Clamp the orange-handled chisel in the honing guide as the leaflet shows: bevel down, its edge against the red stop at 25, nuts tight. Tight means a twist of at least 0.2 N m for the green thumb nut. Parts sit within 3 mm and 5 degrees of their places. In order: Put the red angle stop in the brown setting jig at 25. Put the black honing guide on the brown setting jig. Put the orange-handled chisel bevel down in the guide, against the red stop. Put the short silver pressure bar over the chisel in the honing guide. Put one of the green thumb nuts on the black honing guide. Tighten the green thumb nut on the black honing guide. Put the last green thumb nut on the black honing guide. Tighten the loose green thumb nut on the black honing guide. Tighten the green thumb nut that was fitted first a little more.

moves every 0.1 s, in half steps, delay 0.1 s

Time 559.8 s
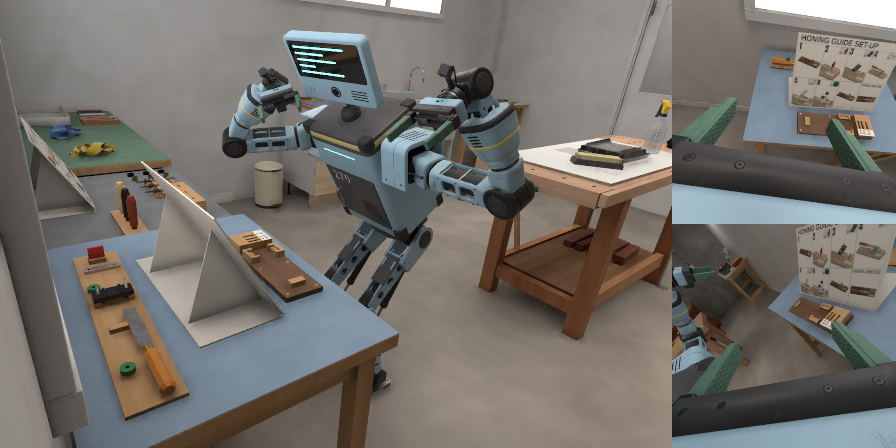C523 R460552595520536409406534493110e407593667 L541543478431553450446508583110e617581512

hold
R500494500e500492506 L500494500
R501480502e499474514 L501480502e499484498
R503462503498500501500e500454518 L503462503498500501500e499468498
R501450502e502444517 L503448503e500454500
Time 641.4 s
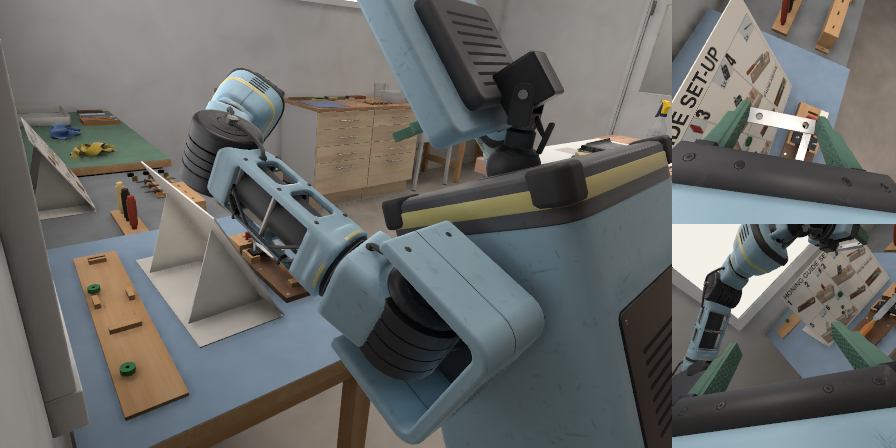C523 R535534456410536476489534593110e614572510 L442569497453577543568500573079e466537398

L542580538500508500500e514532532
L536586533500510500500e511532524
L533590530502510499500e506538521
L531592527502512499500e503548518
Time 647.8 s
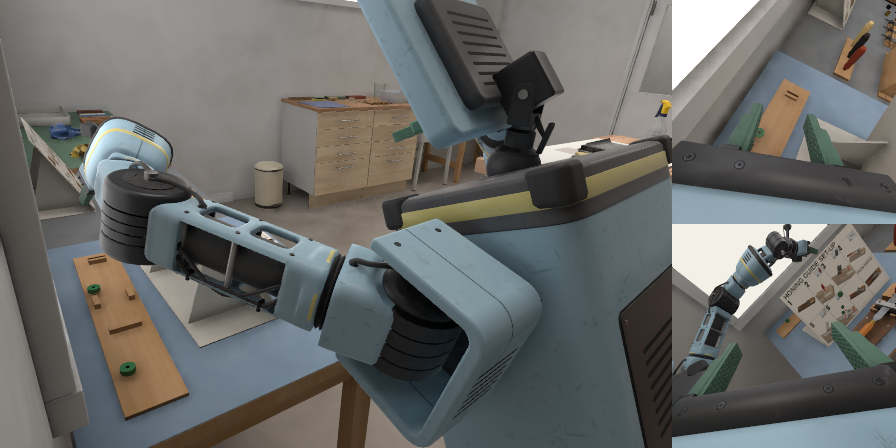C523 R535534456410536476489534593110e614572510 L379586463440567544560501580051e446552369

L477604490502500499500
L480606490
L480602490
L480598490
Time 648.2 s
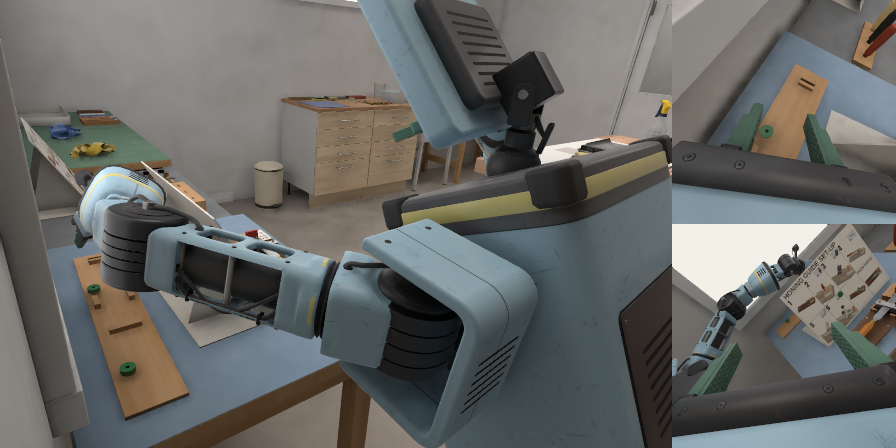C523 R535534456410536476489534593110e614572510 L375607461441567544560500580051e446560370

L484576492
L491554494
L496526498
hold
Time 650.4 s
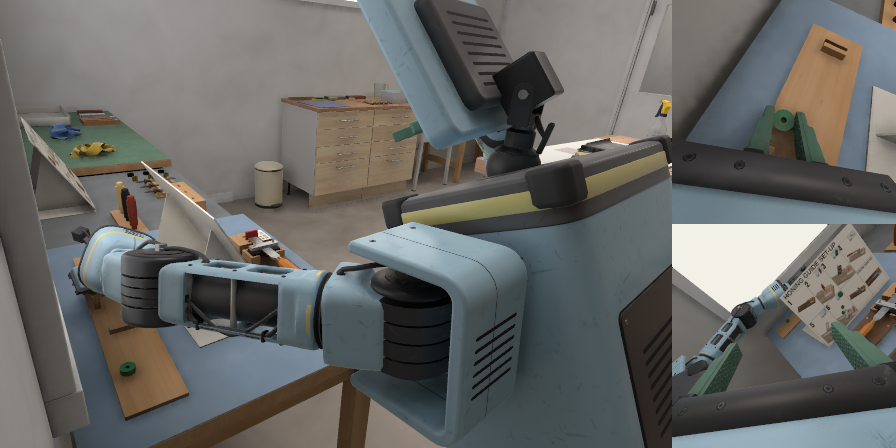C523 R535534456410536476489534593110e614572510 L371633458443567548565500576024e448575373

L502450503
L506424505e491452484
L513412510
L517400515
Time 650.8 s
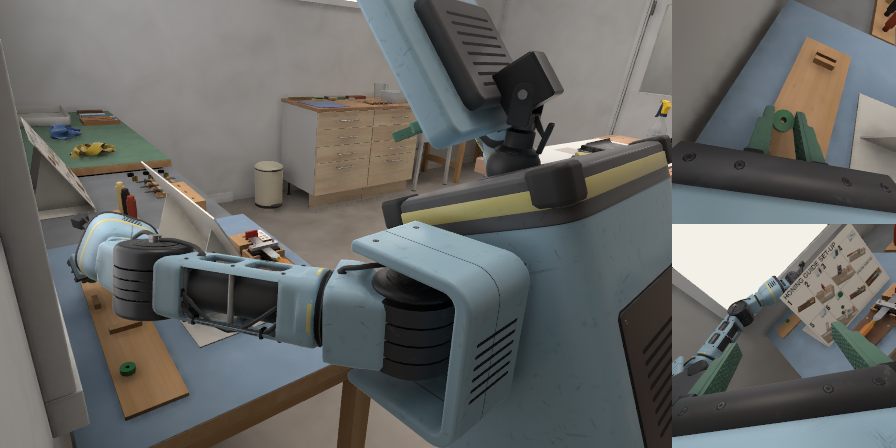C523 R535534456410536476489534593110e614572510 L372621460443567549565500576024e446566370

L518398514
L518396514
L517394515
L518394517
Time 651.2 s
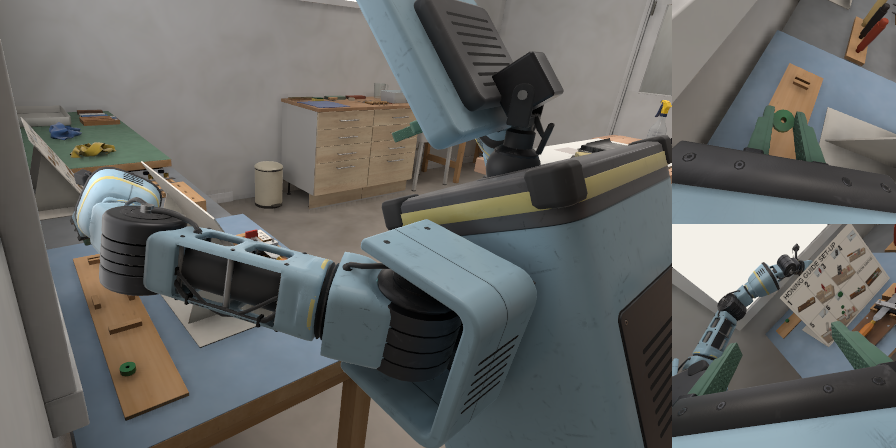C523 R535534456410536476489534593110e614572510 L376598463443567548565500576024e446556369

L518394517
L518396517
L518396517e520446520
L526398518e520448523
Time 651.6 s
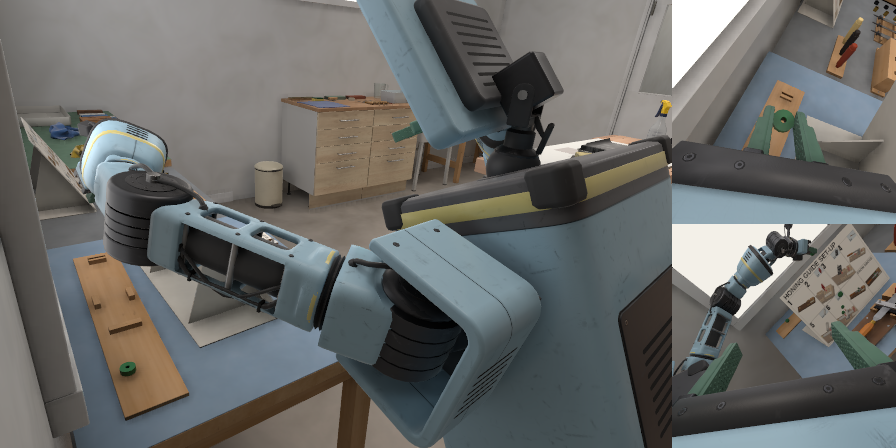C523 R535534456410536476489534593110e614572510 L380575466444567549565500576024e449545373

L539402521e522452519
L557424525498500501500
L569442528
L564464524500502500500
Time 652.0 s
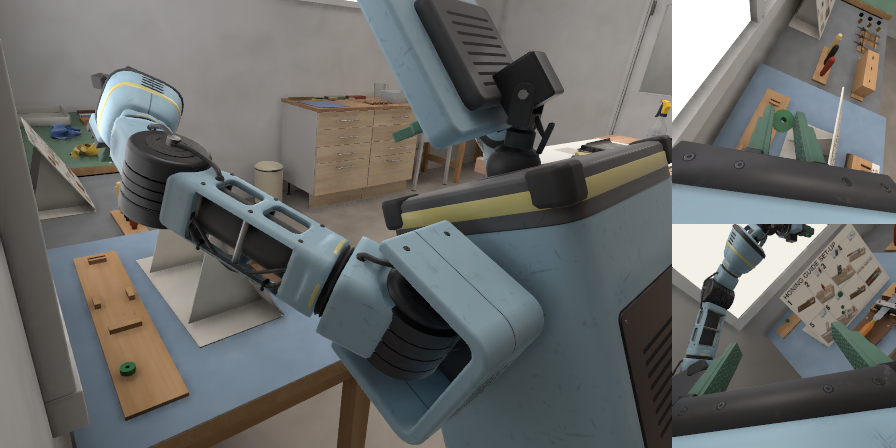C523 R535534456410536476489534593110e614572510 L391556471443567548565500576024e453536376

L548478516
L523490507
hold
hold
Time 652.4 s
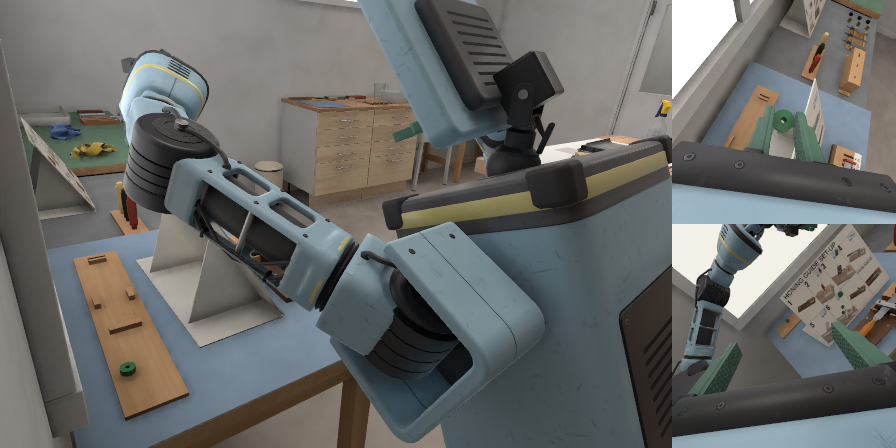C523 R535534456410536476489534593110e614572510 L399551474444567549566500575024e454533376

hold
L500500500 B501498501
B502495502
B504490504
B505486506
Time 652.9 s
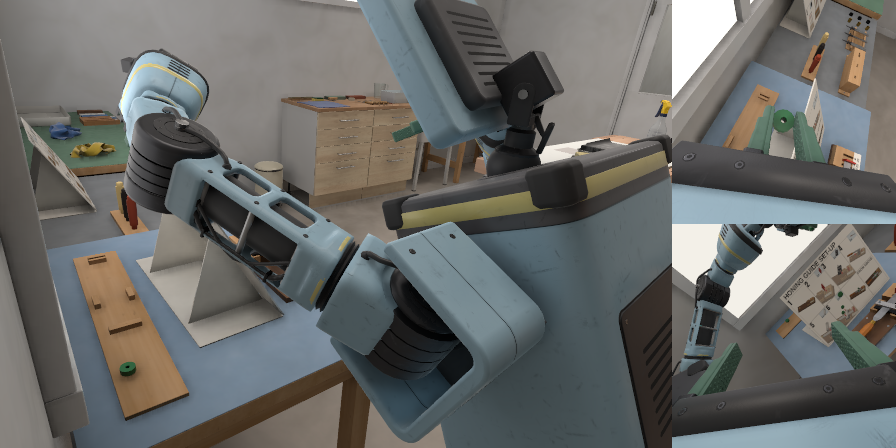C523 R535534457410536475488534593110e614572513 L399552474444567549565500576024e455533377

B507483509
B508480510
B509476511
B511473513
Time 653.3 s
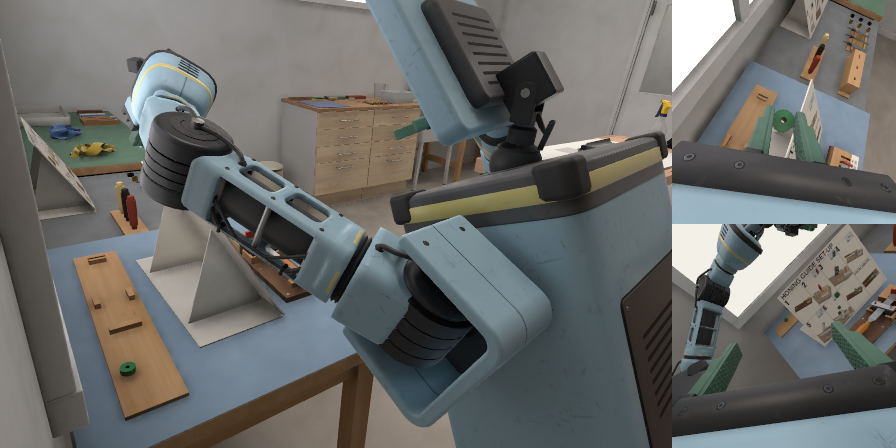C523 R537534463411536473486534593110e614572522 L400552477442567547563500577024e459533382

B512470514
B513468515
B513467516
B514465517
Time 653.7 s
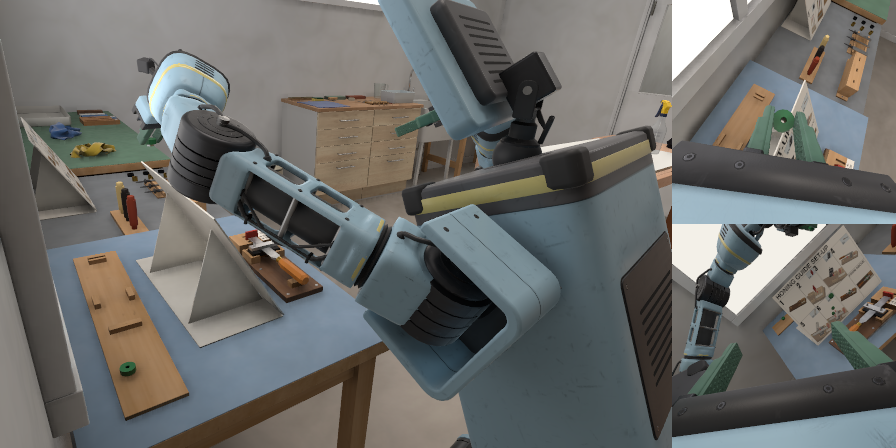C523 R539534473412536470482534592110e614572532 L403552481441567545560500580024e464533387

B515463518
B515463518
B515463518
B515462518
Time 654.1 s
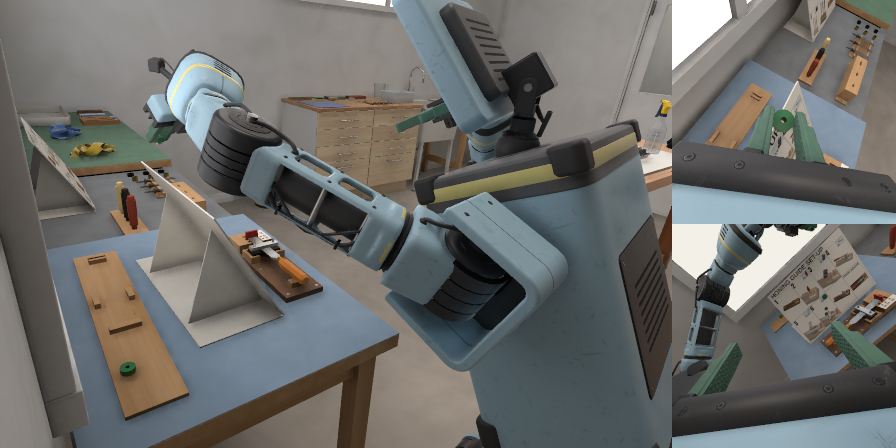C523 R542534485414536465477534591110e614572549 L405551487438567542556500583024e471533396

B515463518
B515464518
B514464517
B513466516
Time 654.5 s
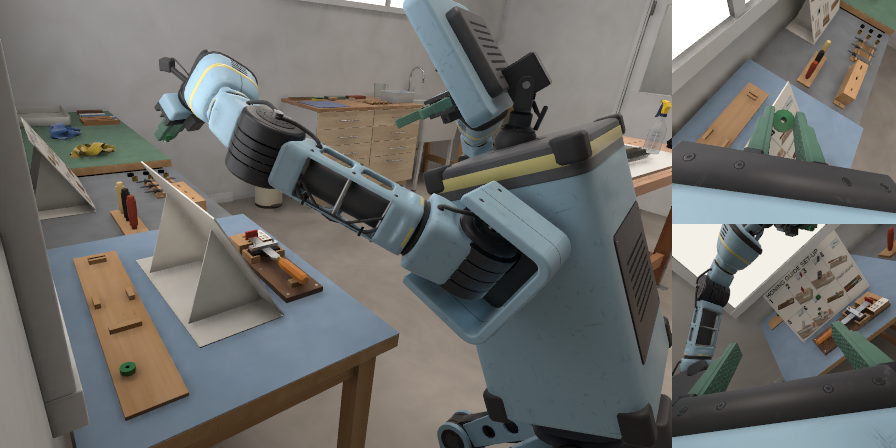C523 R544534499416536460472534590110e612572566 L407551492436567538551500586024e478533405

B513469515
B512471514
B510473513
B509476512
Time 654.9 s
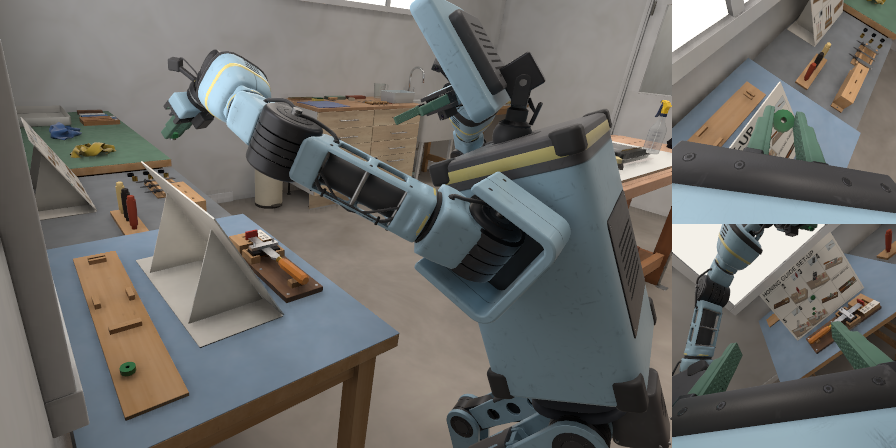C523 R545534510418536456468534588110e610572581 L409551497434567535547500588024e484533414

B508479510
B507483508
B506486506
B504490505
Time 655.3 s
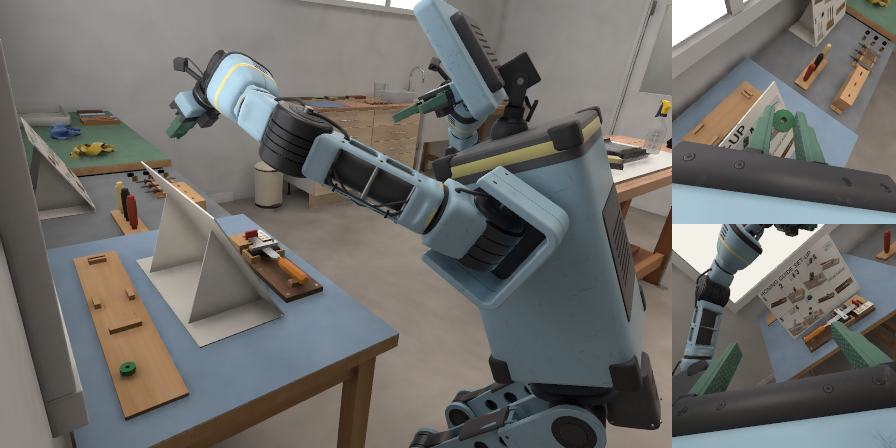C523 R545534519419536453465534587110e608572592 L410551501433567533544500590024e488533421

B502494503
hold
hold
hold
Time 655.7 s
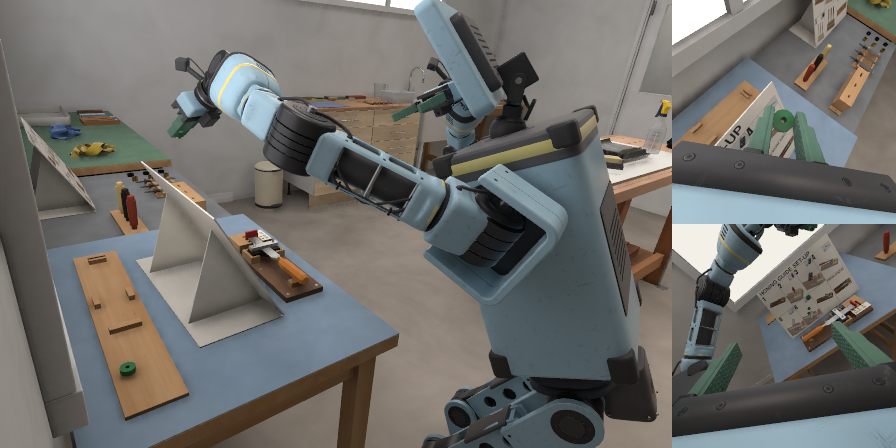C523 R546534520419536453464534587110e607572593 L410551502433567532544500590024e488533422

hold
hold
E503500
E521501
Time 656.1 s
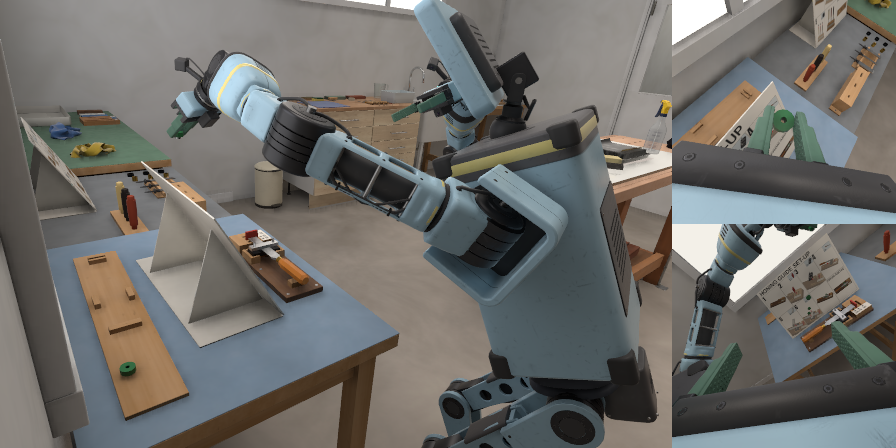C523 R545534520419536453465534587110e607572593 L410552502433567533544500590024e488533422

E548503
E572504
E576504
E558503
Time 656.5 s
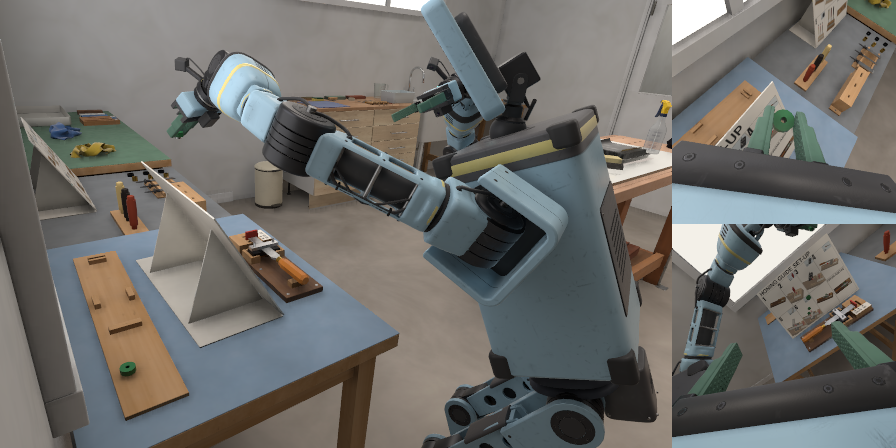C523 R545534520419536453465534587110e607572593 L410552502433567532544500590024e488533422

hold
hold
hold
hold
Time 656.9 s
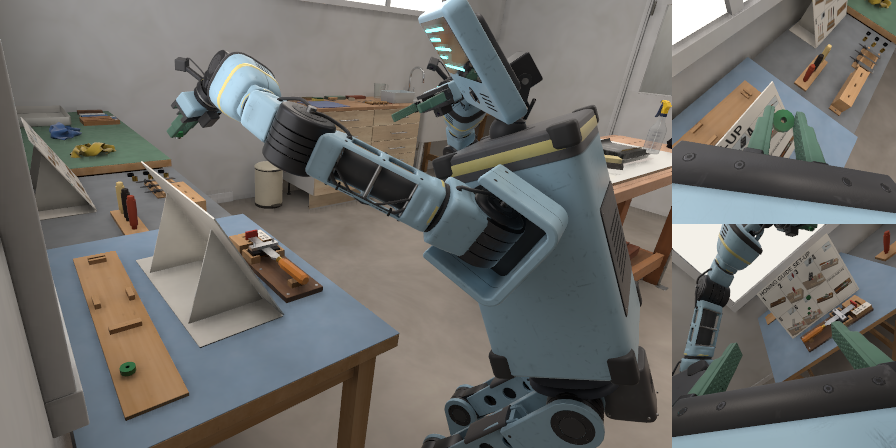C523 R545534520419536453465534587110e607572593 L410552502433567532544500590024e488533422

hold
hold
L514520502
L528540503500502500500
L542562505500504500500
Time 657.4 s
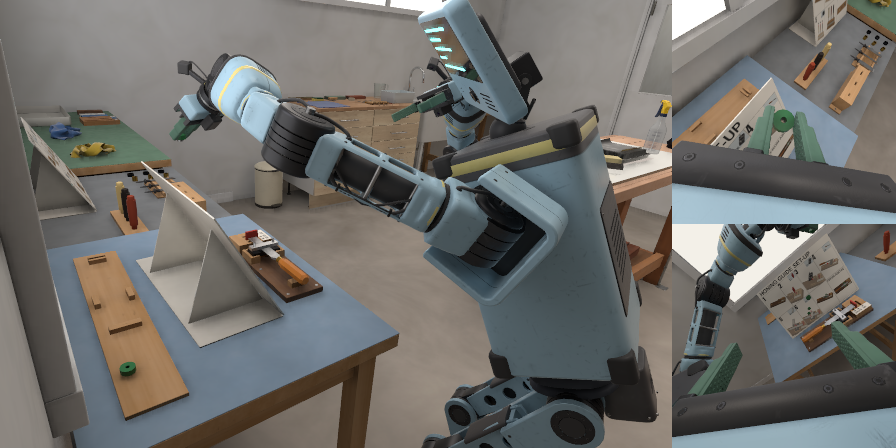C523 R545534520419536453465534587110e607572593 L412555502433567533544500590024e488534420

L552574507500506500500
L558584509500506498500
L560584509500506498500
L562586509500506500500
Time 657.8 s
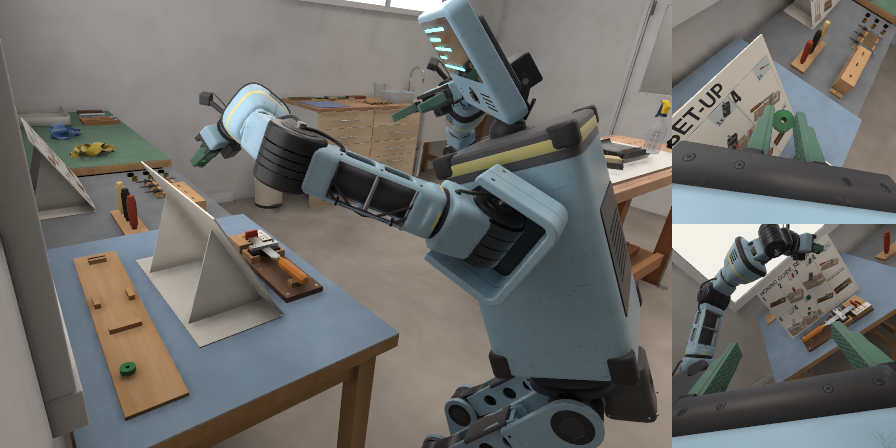C523 R545534520419536453465534587110e607572593 L425573504434567536548500588024e485540411

L560584509500504500500e494524486
L558584509500504498500e496518492
L558584509500506498500
L560584509500506500500
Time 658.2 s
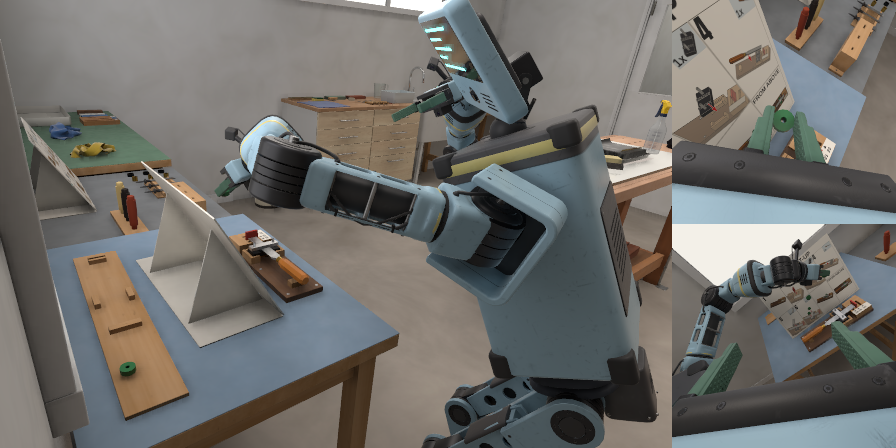C523 R545534520419536453465534587110e607572593 L438592506436567538551500586024e484545409

L560584507500506500500
L556580509500506498500
L550574507500504498500e496528512
L534560505500502500500
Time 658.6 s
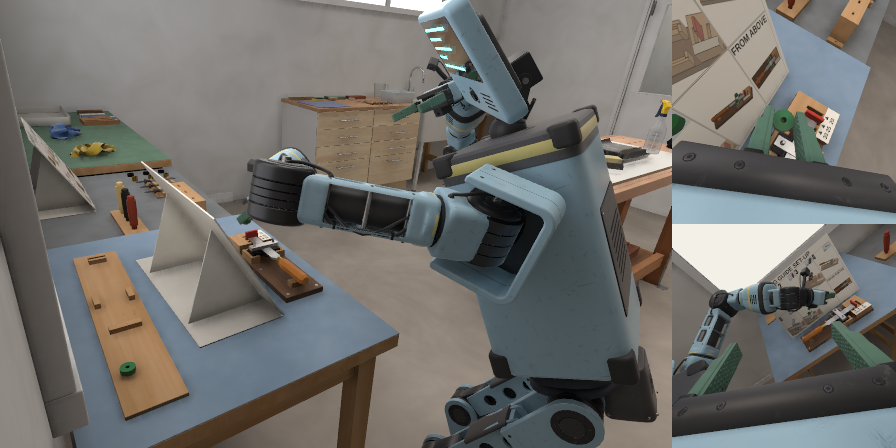C523 R545534520419536453465534587110e607572593 L449607507438567541554499584024e483552409

L516544504
L506528500
hold
hold
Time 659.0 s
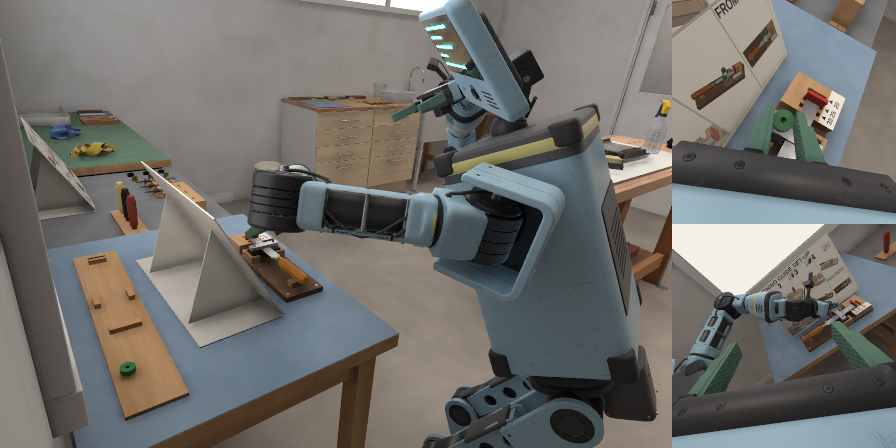C523 R545534520419536453465534587110e608572593 L453615508438567541555499584024e483556411

hold
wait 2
L498498498
hold
hold
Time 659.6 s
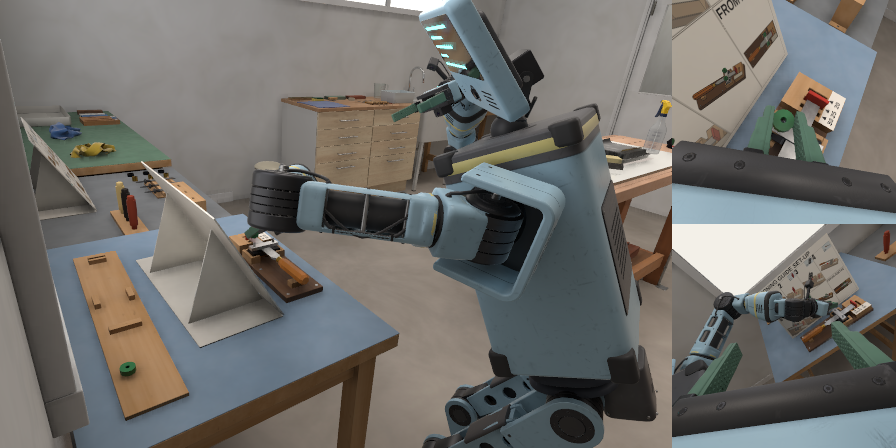C523 R545534520419536453465534587110e608572593 L452615507438567541555499584024e483556411

hold
L502508502
L504516504
L502518504
L500516502
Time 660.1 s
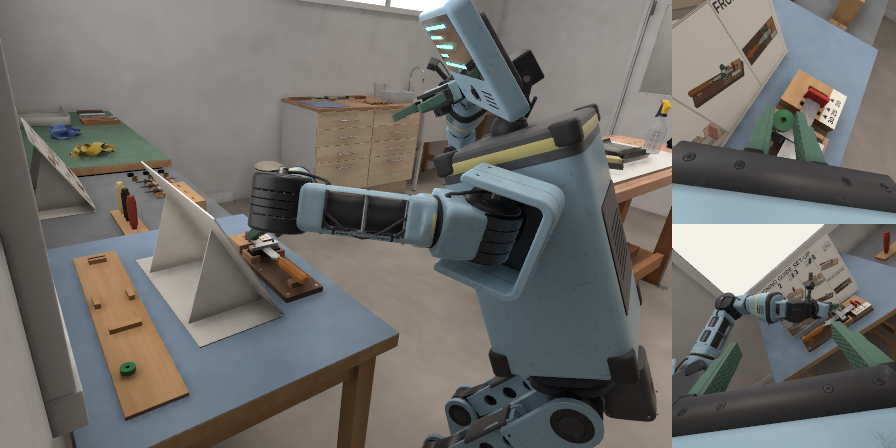C523 R545534520419536453465534587110e608572593 L453617508438567541555500584024e482557412

L500516500
L500516500
L500512500
hold
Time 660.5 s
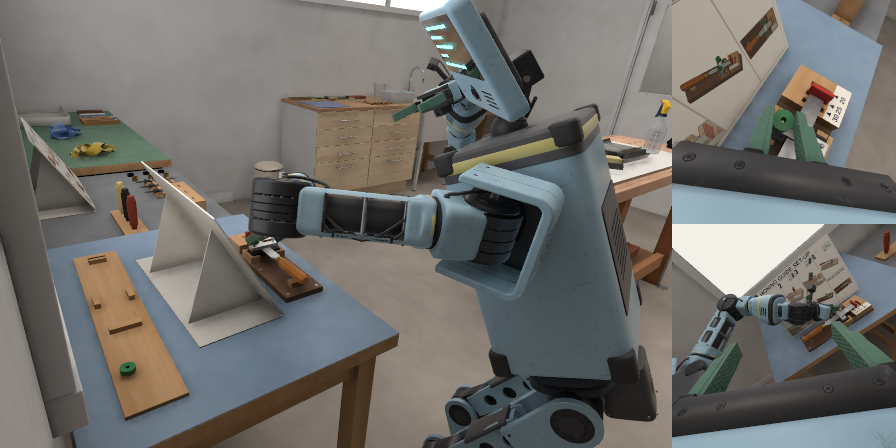C523 R545534520419536453465534587110e608572593 L453621508438567541555500584024e482560412

hold
L500500500500500500514
hold
L500500500
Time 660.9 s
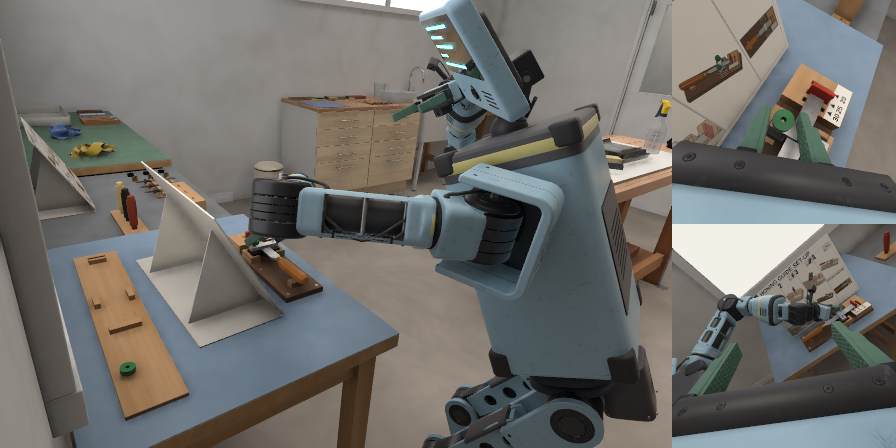C523 R545534520419536453465534587110e608572593 L453621508438567541555500584038e482560412

hold
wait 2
L500486500504494496500
L500474500506486488500e500480504
L500480500511472476500
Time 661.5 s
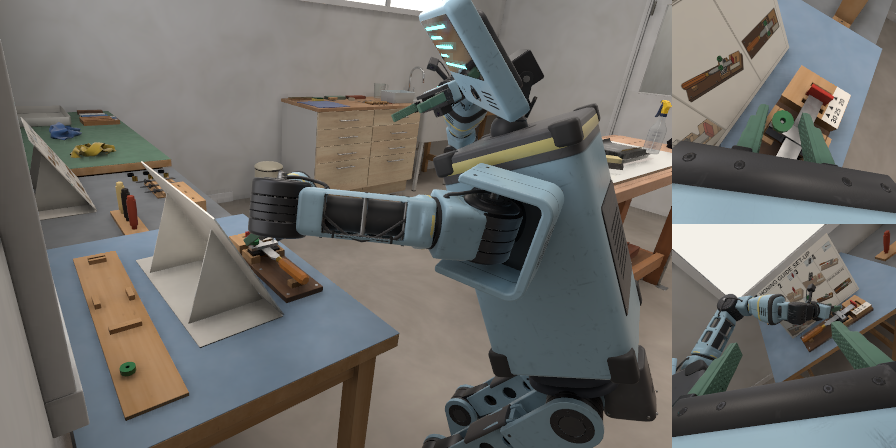C523 R545534520419536453465534587110e608572593 L453618508439568540550495586038e482558412

L500496498517458466500
L500502500521450459500
L500504500521448457500
L500502500519448458500e500504516
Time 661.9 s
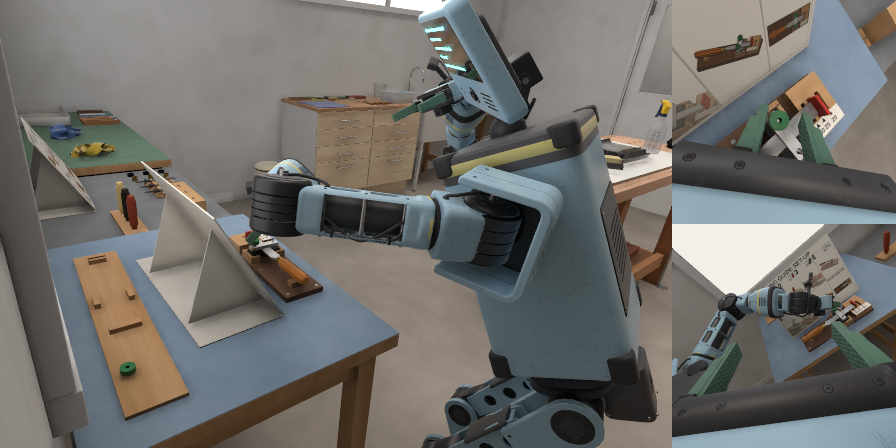C523 R545534520419536453465534587110e607572593 L453618508447578531518475595038e482559414

L502502498515448460500
L502500500513446462500
L502504498509444464500
L502502500507444466500
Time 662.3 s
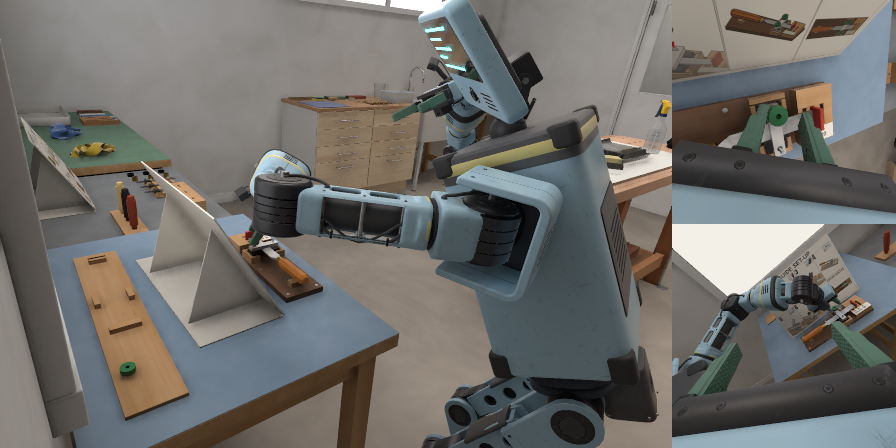C523 R545534520419536453465534587110e607572593 L453618507462590522471465589038e482560418

L502502500505444466500
L502500498503442468500
L502502498499440470500
L502502500497438472500
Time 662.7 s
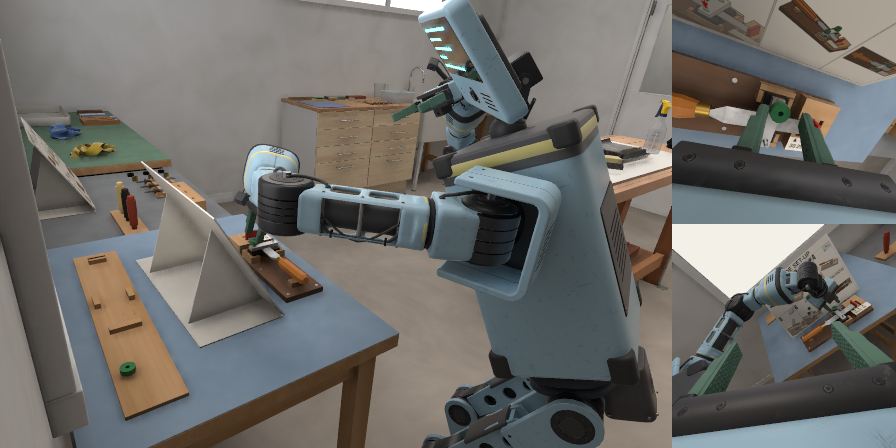C523 R545534520419536453465534587110e607572593 L454618507478597512428476565038e483562425

L502502500495438474500e509496540
L502500498493438476500
L502500500493440478500
L502504500496450486500
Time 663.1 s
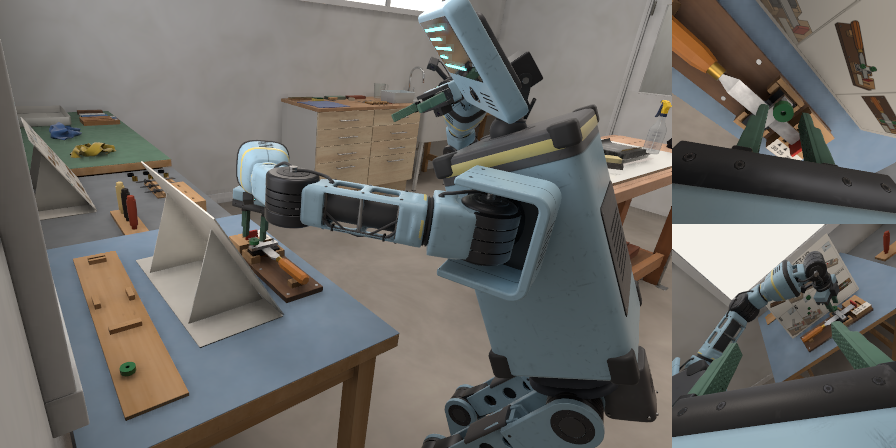C523 R545534520419536453465534587110e608572593 L454619507497600501402497519038e486563435

L500506500498462494500
L500504500500478498500
hold
hold
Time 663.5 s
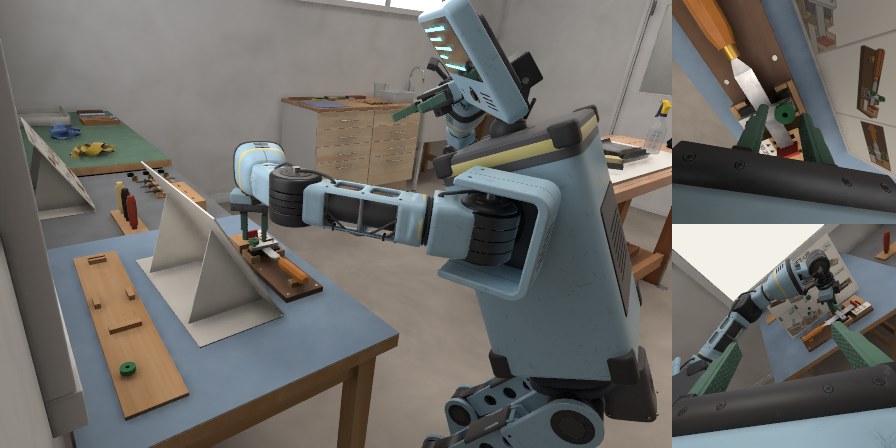C523 R545534520419536453465534587110e608572593 L454620507500600500400500500038e486563437

L498502500500496500500
L498502500500492500500
L500504500502492500500
L500504500502492500500
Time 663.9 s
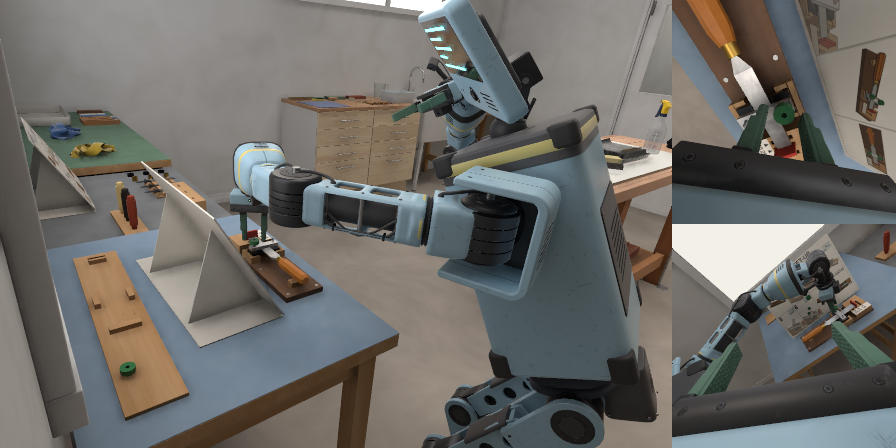C523 R545534520419536453465534587110e608572593 L454620507500600500400500496038e486564437

L500510498500492500500
L500514500500494500500
L500512500
hold
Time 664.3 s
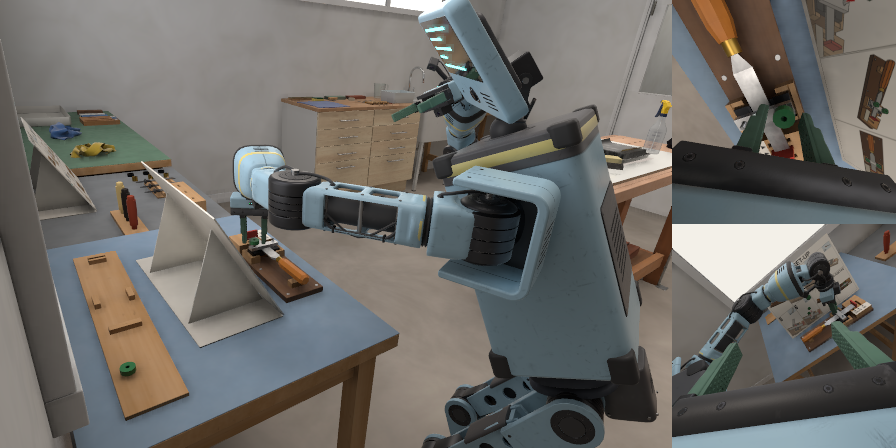C523 R545534520419536453465534587110e608572593 L454622507500600501400500492038e486565436

hold
L500498500500500500462
hold
L500500500
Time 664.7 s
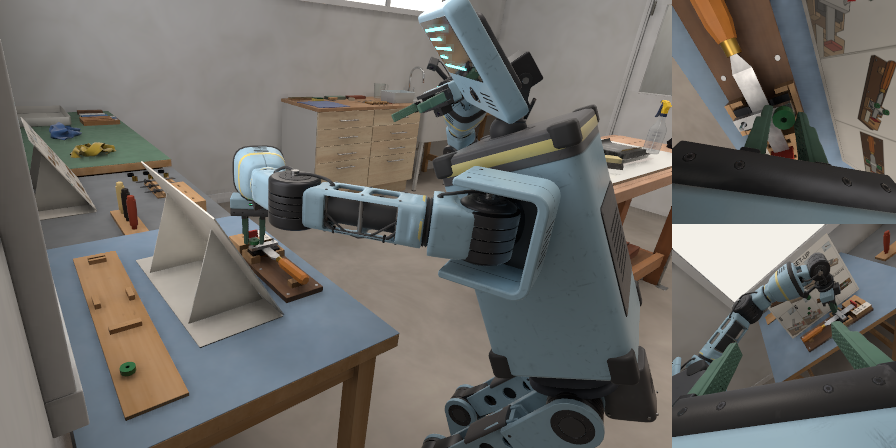C523 R545534520419536453465534587110e608572593 L454622507500600501400500492026e486565436

hold
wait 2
L500500500500546500500
L500500500500592500500
L500500500500610500500
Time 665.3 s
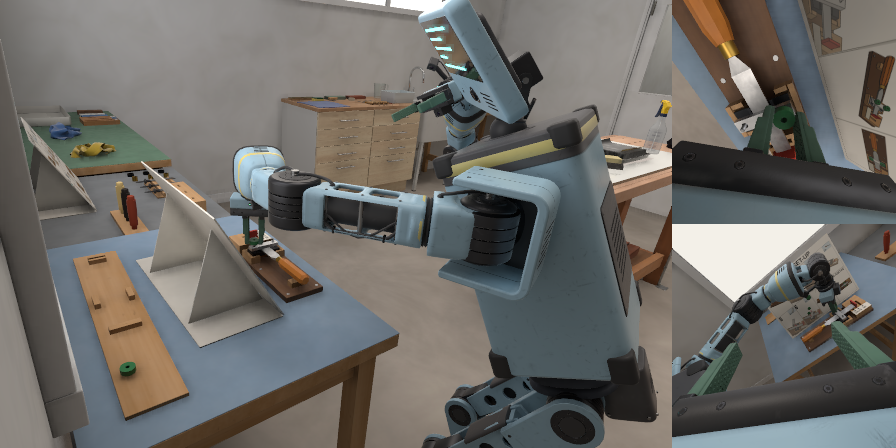C523 R545534520419536453465534587110e608572593 L454622507500600501401500515025e486565436

L500500500500610500500
L500500500500610500500
L500500500500610500500
L500500500500610500500
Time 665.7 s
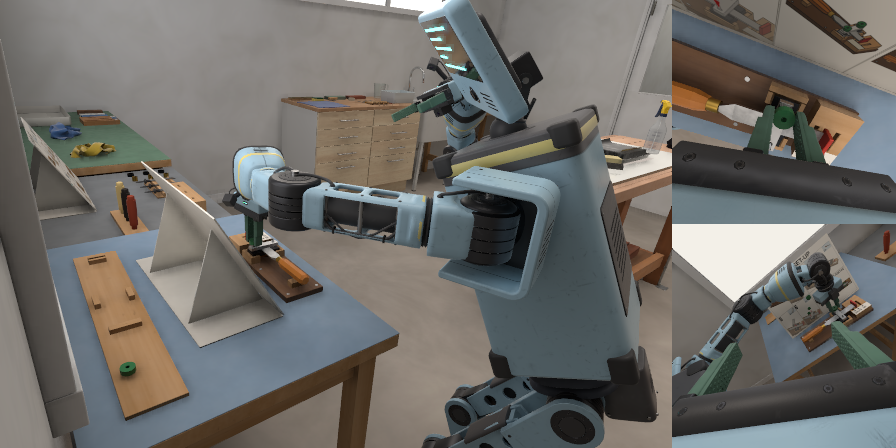C523 R545534520419536453465534587110e608572593 L454622507500600500445500583025e486565437

L500500500502610500500
L500500500502610500500
L500500500500610500500
L500500500500610500500
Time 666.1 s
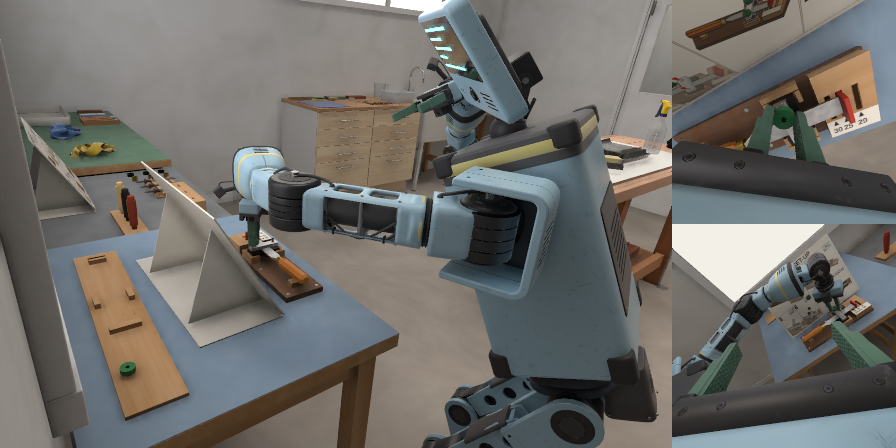C523 R545534520419536453465534587110e608572593 L454622507500600501514499599025e486565436

L500500500502610500500
L500500500502610500500
L500500500502610500500
L500500500500610500500
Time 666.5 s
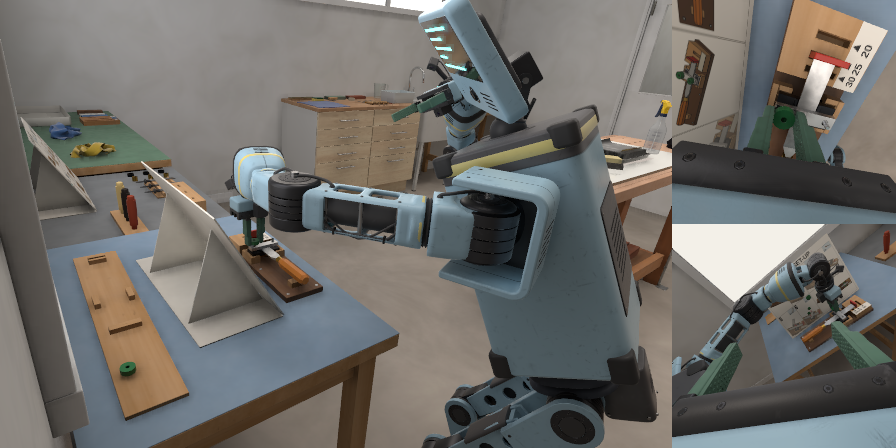C523 R545534520419536453465534587110e608572593 L454622507500600500583500556025e486565436

L500500500500610500500
L500500500500610498500
L500500500502610498500
L500500500502610500500
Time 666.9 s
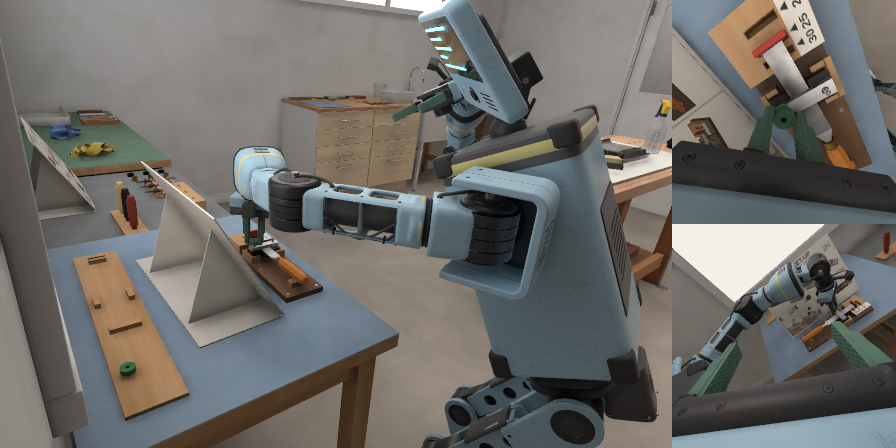C523 R545534520419536453465534587110e608572593 L454622507500600500597500476025e486566437

L500500500500610500500
L500500500500610500500
L500500500500610500500
L500500500500610498500
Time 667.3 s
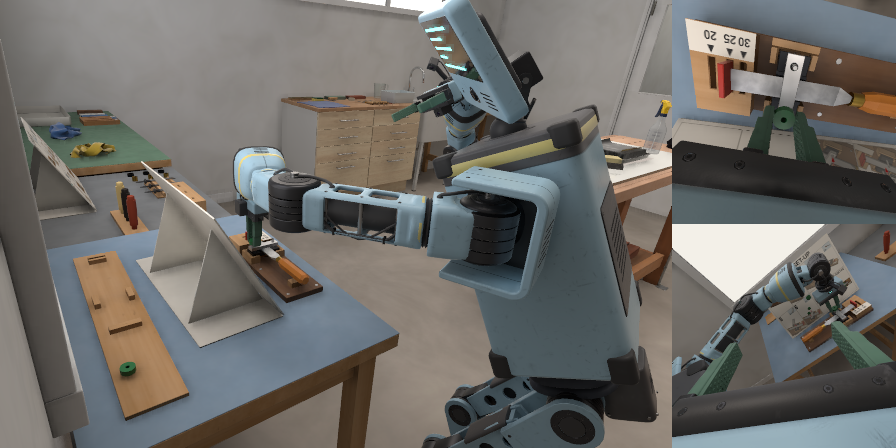C523 R545534520419536453465534587110e608572593 L454623507500600500539501408025e486566436

L500500500500610498500e500494502
L500500500500610500500
L500500500502610500500
L500500500500610498500
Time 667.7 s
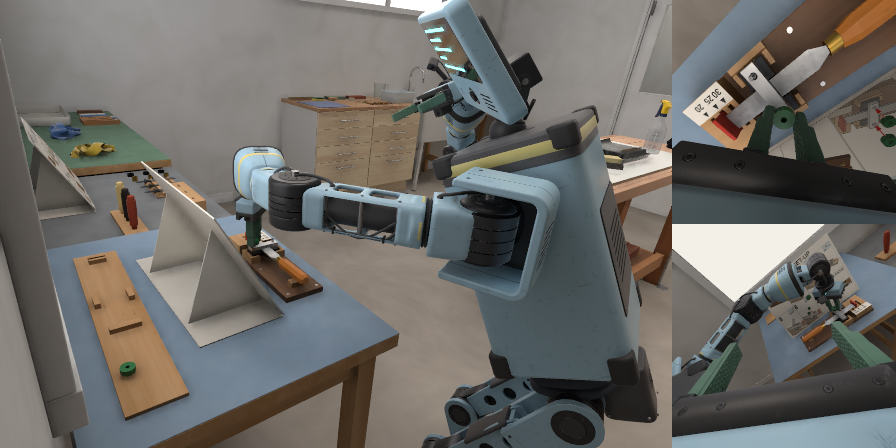C523 R545534520419536453465534587110e607572593 L454623507500600500458500409025e486565436

L500500500500602500500
L500500500500564500500
hold
L500500500500504500500
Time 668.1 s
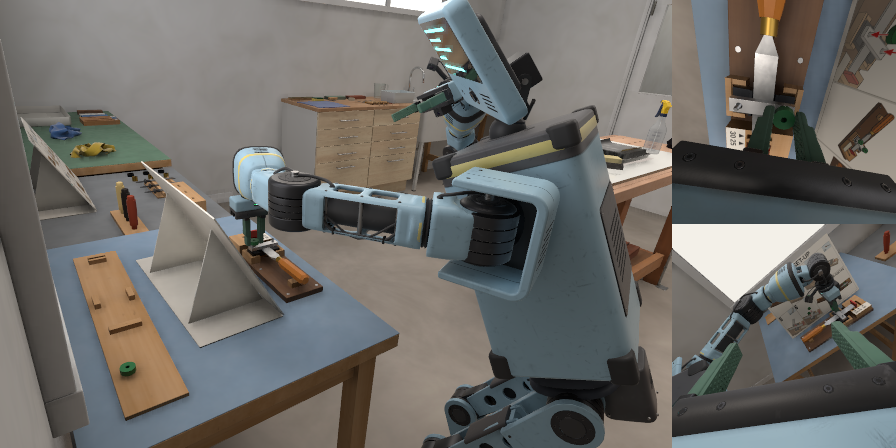C523 R545534520419536453465534587110e607572593 L454623507500600500414500448025e486565437

hold
L500500500500500500514
L500500500500500500509
hold
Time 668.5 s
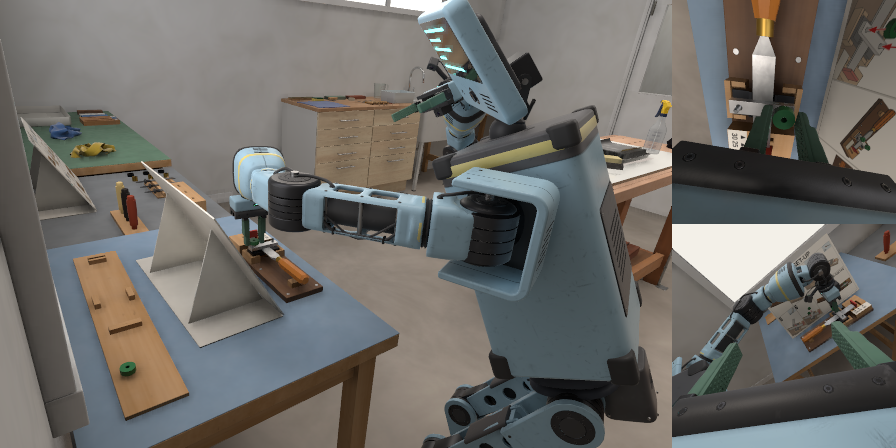C523 R545534520419536453465534587110e607572593 L454623507500600500414500449038e486565436

hold
L500500500500492500500
L500500500500454500500
L500500500500412500500
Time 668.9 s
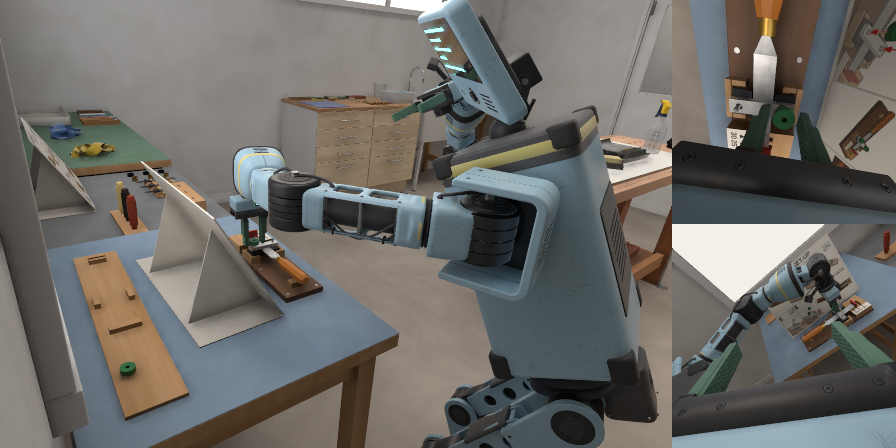C523 R545534520419536453465534587110e607572593 L454623507500600500418500443034e486565436

L500500500500392498500
L500500500500388498500
L500500500498390500500
L502500500498390500500
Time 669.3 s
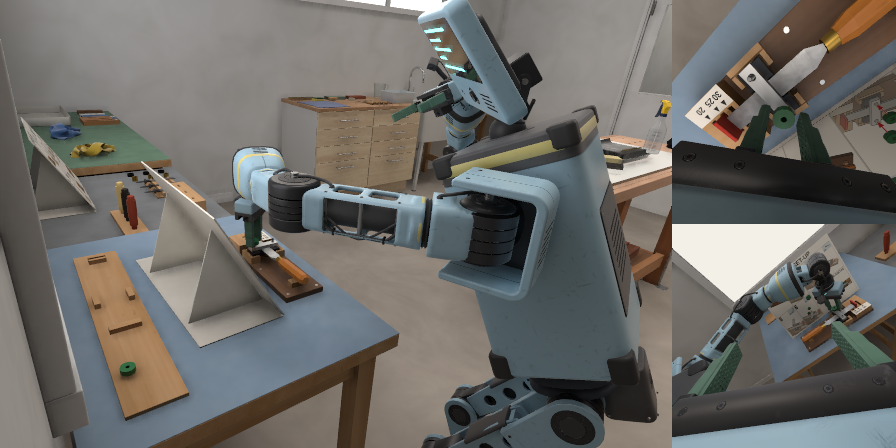C523 R545534520419536453465534587110e607572593 L454623507501600500494500400034e486566437

L500500500500388500500
L500500500500388500500e500494498
L500500500500390500500
L500500500500390500500
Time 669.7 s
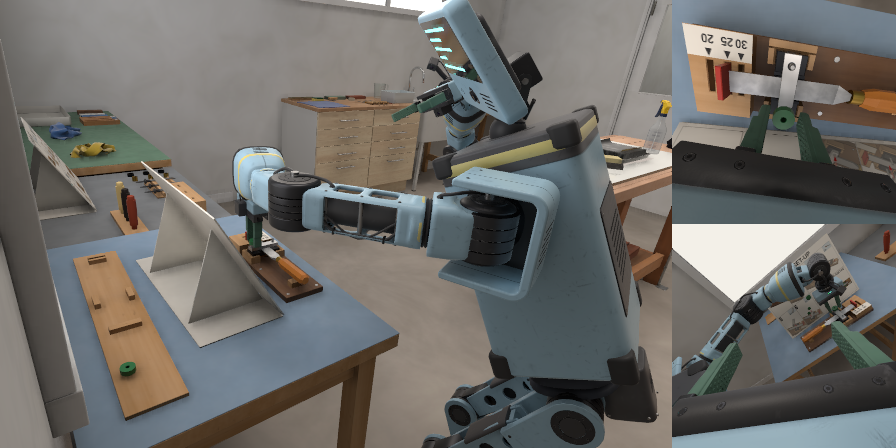C523 R545534520419536453465534587110e607572593 L454622507500600501570500429034e486565436

L500502500500390500500
L500500500498390500500
L500500500498388500500
L500500500500388500500
